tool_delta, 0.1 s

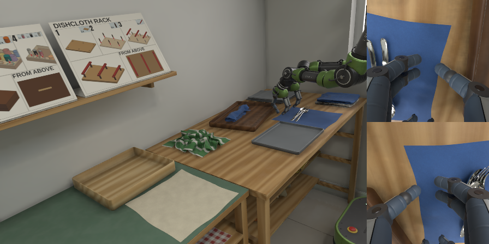R 602 596 1696, 2 100 -2, 70 -3 -71, 20, tips 0 -19 146, 12 18 146, -12 18 146. L 503 597 1598, 2 100 -2, -70 3 71, 20, tips 0 19 145, 12 -18 147, -12 -18 147. Base. Camera 635, -4 35 94, 99 12 0

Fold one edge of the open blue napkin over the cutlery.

R500500502500500500501t500501500i500500500m500500500 L500500502500500500501t500500500i500500500m500500500 B500500500
